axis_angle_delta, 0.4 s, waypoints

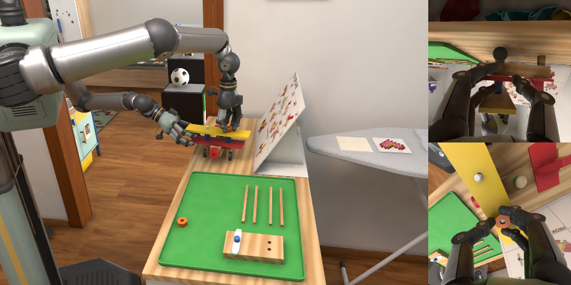R 660 -55 141, -1 0 -100, 82 57 -1, 23, tips 0 -16 143, 23 7 142, 0 25 147, -23 9 143. L 550 23 79, 71 -49 -51, 57 82 0, 48, tips 0 31 145, 23 -10 143, 0 -35 147, -23 -9 143. Base. Camera 289 -1082 659, 26 84 -47, 95 -30 -1

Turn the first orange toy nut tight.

right position: 0.1 0.2 0.0; rotation: -0.01 0.00 -1.00 46.4; gripper: 1.1; thumb: 0.0 -0.1 0.0; index: 0.0 0.1 0.0; middle: 0.0 0.1 0.0; ring: 0.0 0.1 0.0
left position: -0.2 0.0 -0.1; rotation: 0.21 0.11 -0.97 0.6; gripper: 3.3; thumb: 0.0 -1.9 -0.5; index: 0.0 -0.1 0.0; middle: 0.0 2.9 -0.8; ring: 0.0 0.0 0.0
base: 0.0 0.0 0.0
